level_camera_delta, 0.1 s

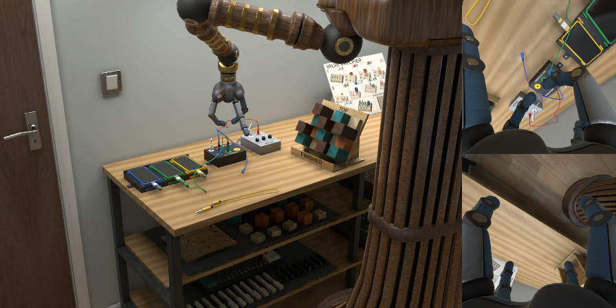R 885 655 2240, 0 100 0, -93 0 -38, 195, tips 0 -110 179, 109 0 179, 0 109 179, -109 0 179. L -16 748 2043, 0 100 3, -88 1 -48, 25, tips 0 22 163, 143 0 160, 0 -22 163, -146 0 157. Base. Camera 938, 0 39 92, 100 1 0

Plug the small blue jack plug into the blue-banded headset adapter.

R499500500t500500500i500500500m500500500r500500500 L508498491498482499499t500500500i504500496m501500500r499500500 B500500500
